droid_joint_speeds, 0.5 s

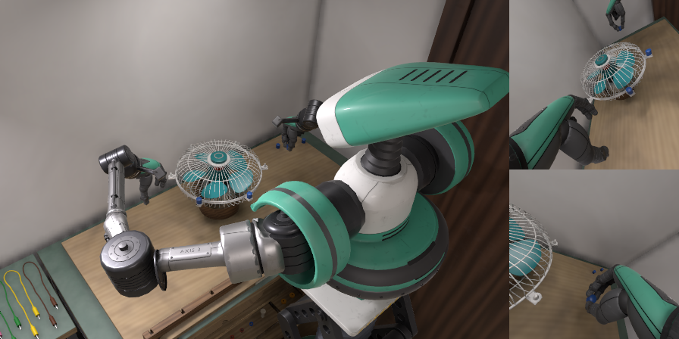R joints 23 43 -30 120 18 -93 61, 469 -231 211, 2 2 -100, 92 -40 1, 6, tips 15 35 124, 24 55 125, 6 57 125, -10 43 56, -22 42 50. L joints 70 59 -74 87 102 -57 -40, 527 236 235, 0 0 -100, -51 86 0, 60, tips 15 -9 125, 24 -84 126, 7 -84 125, -10 -40 66, -21 -40 59. Torso joints 398. Base. Camera -349 637 1159, 56 -49 -67, -64 -77 4

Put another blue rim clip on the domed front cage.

[0.30, -0.65, -0.39, -0.31, -0.54, -0.59, 0.51, 1.00, 0.000, 0.000, 0.000, 0.000, 0.000, 0.000, 0.000, 0.000, 0.000, 0.000, 0.000, 0.000, 0.000, 0.000, 0.000, 0.00, 0.00, 0.00, 0.01, -0.01, 0.00, 0.01, 0.37, 0.000, 0.000, 0.000, 0.000, 0.000, 0.000, 0.000, 0.000, 0.000, 0.000, 0.000, 0.000, 0.000, 0.000, 0.000, 0.000, 0.000, 0.000, 0.000]
